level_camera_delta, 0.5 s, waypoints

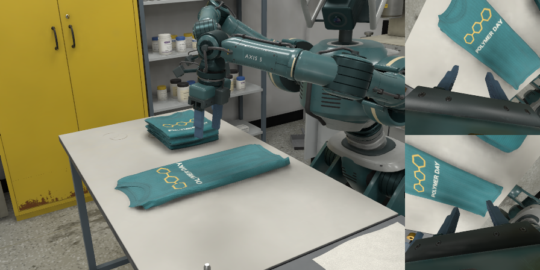R 34 358 1186, 15 99 -8, 42 1 91, 62. L -5 360 972, -11 99 7, 60 0 80, 62. Base. Camera 1348, -2 36 93, 100 5 0

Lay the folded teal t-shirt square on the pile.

R426602477488563485500 L518602548494541494500 B500500500
